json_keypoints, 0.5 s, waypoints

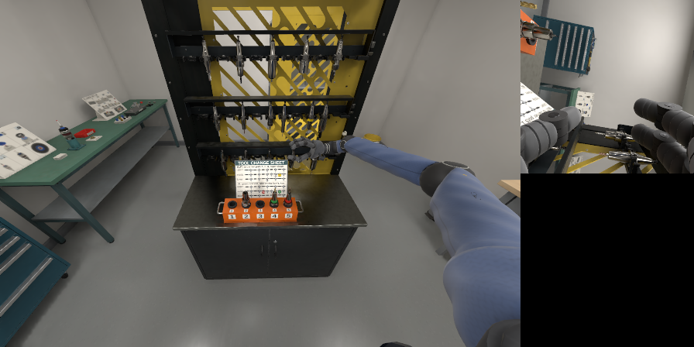R 934 -299 352, -6 100 2, -13 -3 99, 55, tips 0 -40 177, 15 38 178, -15 38 178. Base. Camera 145 -21 847, 78 -10 -62, -13 -99 0
{"arm": {"points": [941.5, -418.5, 349.1, 939.0, -297.5, 314.6, 929.2, -300.0, 389.4], "thumb": [0.0, -40.1, 176.7], "index": [15.2, 37.8, 177.6], "middle": [-15.2, 38.1, 178.0]}, "base": [0.0, 0.0, 0.000]}

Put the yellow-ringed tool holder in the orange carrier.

{"arm": {"points": [943.6, -445.7, 307.2, 979.9, -329.0, 337.0, 953.9, -361.6, 400.2], "thumb": [0.0, -40.1, 176.8], "index": [15.2, 38.0, 177.6], "middle": [-15.2, 38.3, 178.0]}, "base": [-0.1, -0.1, -0.001]}
